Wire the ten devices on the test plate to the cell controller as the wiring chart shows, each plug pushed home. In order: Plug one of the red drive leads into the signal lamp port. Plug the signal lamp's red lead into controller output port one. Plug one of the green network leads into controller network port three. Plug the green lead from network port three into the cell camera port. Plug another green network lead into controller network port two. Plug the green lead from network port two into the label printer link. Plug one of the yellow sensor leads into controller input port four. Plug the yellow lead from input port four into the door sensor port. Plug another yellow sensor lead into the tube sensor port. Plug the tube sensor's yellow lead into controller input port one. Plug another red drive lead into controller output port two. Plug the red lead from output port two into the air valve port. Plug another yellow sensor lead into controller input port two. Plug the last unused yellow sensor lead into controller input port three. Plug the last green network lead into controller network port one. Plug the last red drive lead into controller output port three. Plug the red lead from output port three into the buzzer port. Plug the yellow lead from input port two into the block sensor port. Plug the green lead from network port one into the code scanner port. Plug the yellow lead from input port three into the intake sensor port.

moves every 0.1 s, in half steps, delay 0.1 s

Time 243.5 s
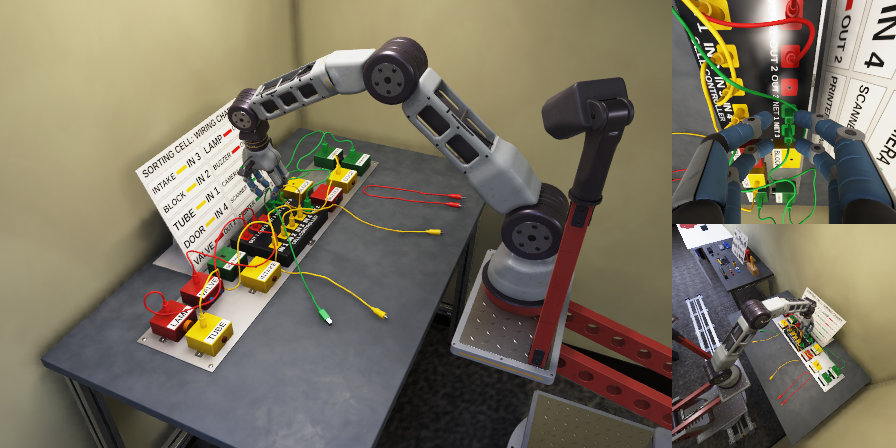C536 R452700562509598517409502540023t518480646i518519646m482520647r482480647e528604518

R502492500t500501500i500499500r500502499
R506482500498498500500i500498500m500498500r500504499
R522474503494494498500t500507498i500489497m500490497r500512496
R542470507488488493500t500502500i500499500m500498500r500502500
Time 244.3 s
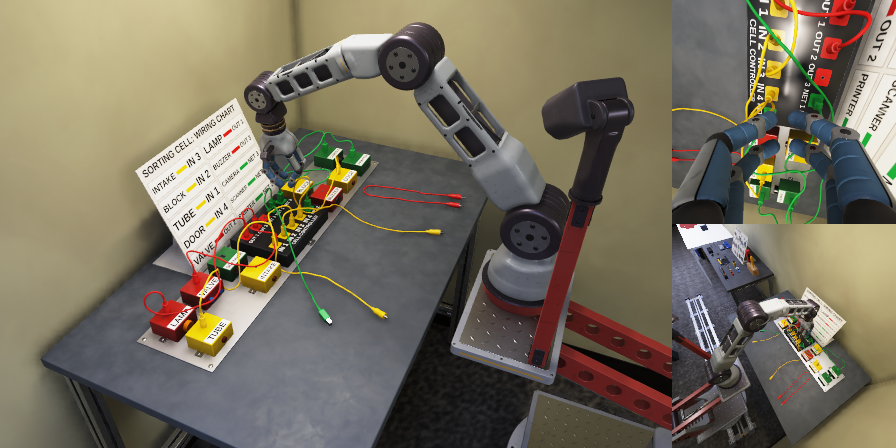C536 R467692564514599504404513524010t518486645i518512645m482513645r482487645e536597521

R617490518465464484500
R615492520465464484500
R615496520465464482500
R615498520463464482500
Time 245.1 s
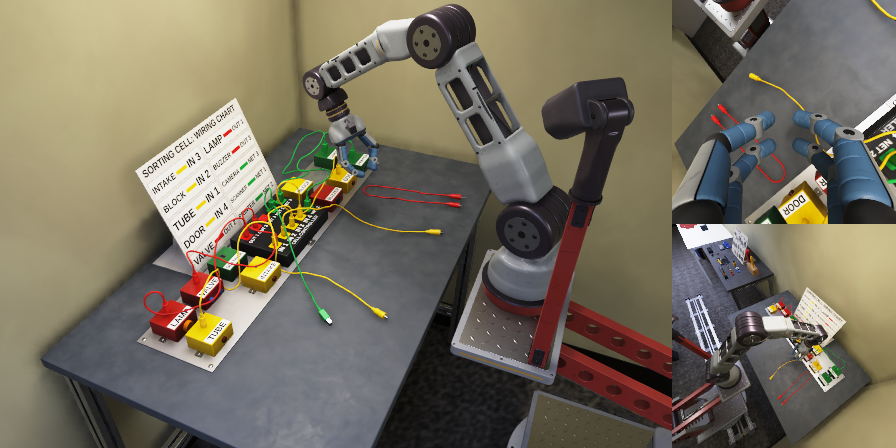C536 R518691570544584470414530459019t518483646i518518646m482518647r482482647e551592534

R609532521465462482500
R607532521465462482500
R607534521465462482500
R607534521465462482500
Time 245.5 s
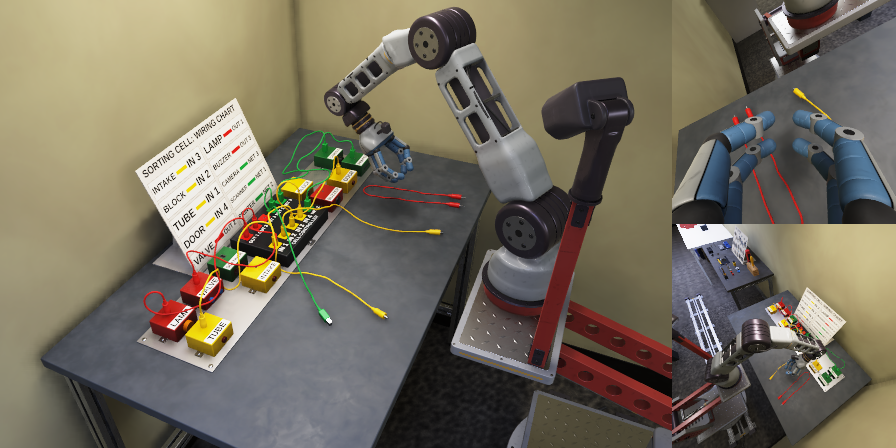C536 R543697575563569464434524429019t518483646i518518646m482518647r482482647e553596541

R607534521467462482500
R603536521467464484500
R589540518471468486500
R571546515477472488500
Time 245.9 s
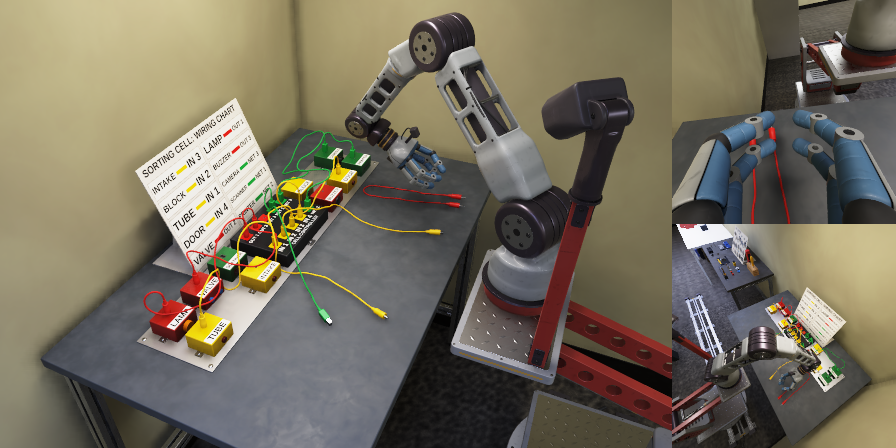C536 R566704579580551468458509410019t518483646i518518646m482518647r482482647e554601549

R546546509487480491500
R524544506492490495500
R510534503498496498500
R504522502
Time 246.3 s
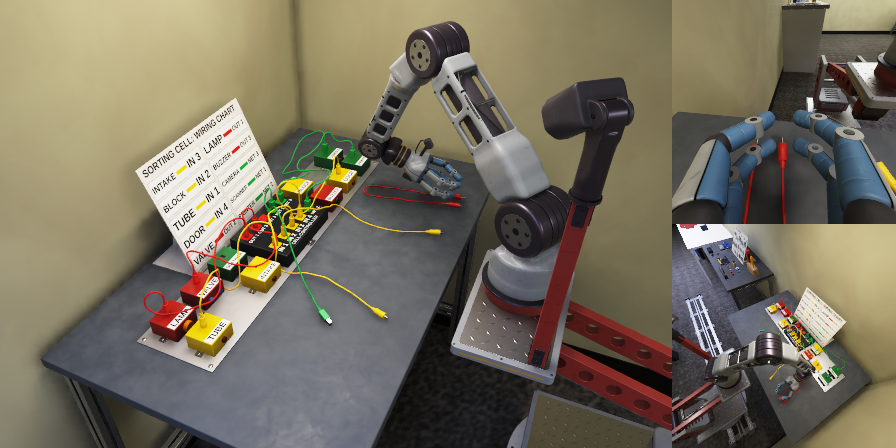C536 R578713581587542474471500404019t518483646i518518646m482518647r482482647e553608555

R500510500
hold
hold
R500506500
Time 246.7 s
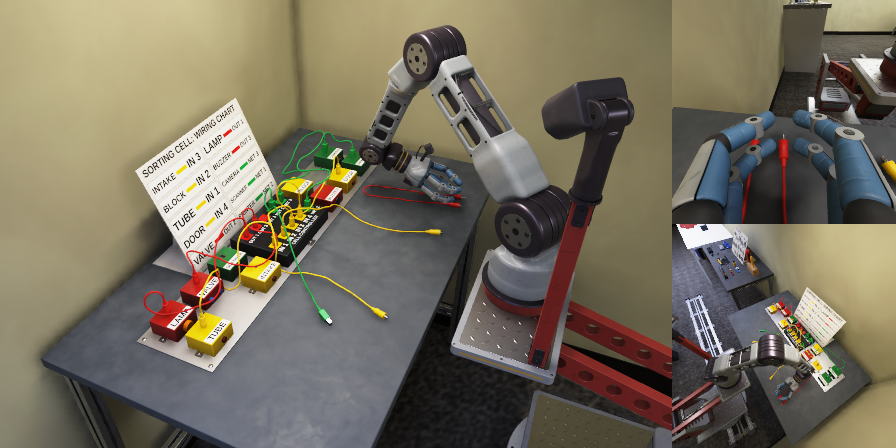C536 R578716581587542474472500404019t518483646i518518646m482518647r482482647e552610557

R500514502
R500520502498498500500
R500524500
R500524500
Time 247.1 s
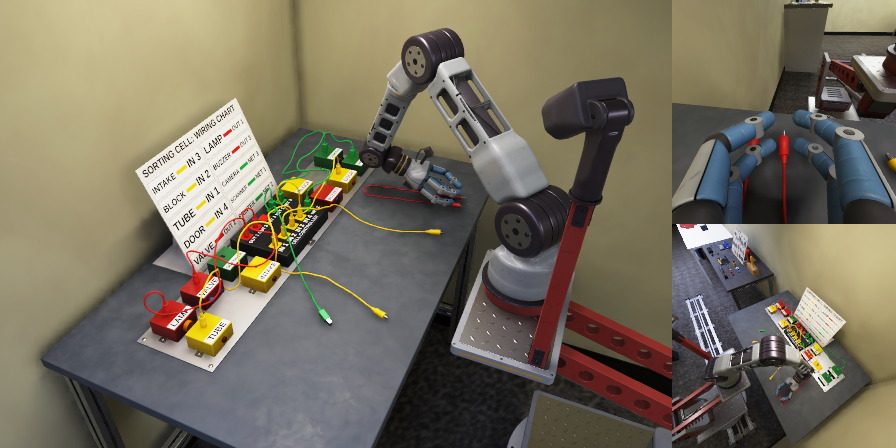C536 R578719582587542475472499404019t518483646i518518646m482518647r482482647e552612558

R500522500
R500518500
R500512500
hold
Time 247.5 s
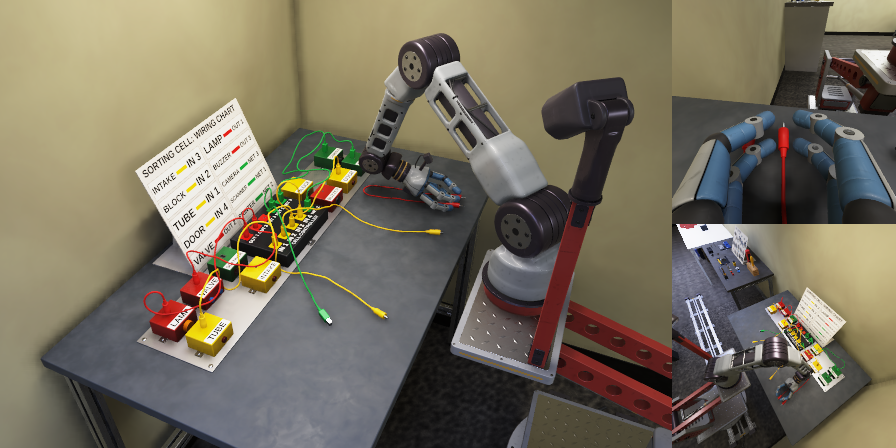C536 R578724582587542475473499404019t518483646i518518646m482518647r482482647e550615560

hold
R500502502
Rt500501500i500499500m500498500r500501500
Rt500504500i500495500m500494500r500505500
hold
Rt500504500i500495500m500494499r500505500
Rt500504500i500495500m500493499r500506500
